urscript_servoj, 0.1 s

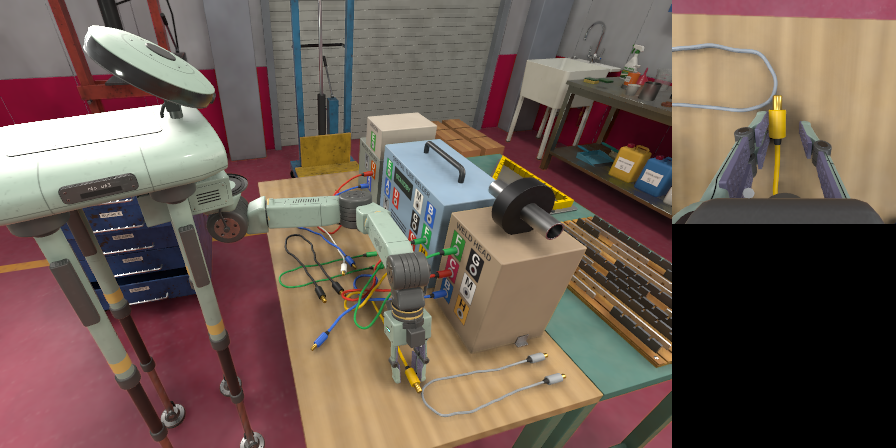R joints 22 92 78 90 91 88 171, 429 -568 843, -6 -25 -97, -97 24 0, 39. Torso joints 566. Base. Camera 63 -882 1549, 41 71 -57, 86 -50 0
servoj([0.3886, 1.6007, 1.3548, 1.5703, 1.5824, 1.5291, 2.9909])
rq_move(171)
set_torso([0.566])
set_base([0.000, 0.000, 0.0000])

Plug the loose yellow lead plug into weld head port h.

servoj([0.3874, 1.5984, 1.3567, 1.5726, 1.5844, 1.5266, 2.9904])
rq_move(254)
set_base([0.000, 0.000, 0.0003])
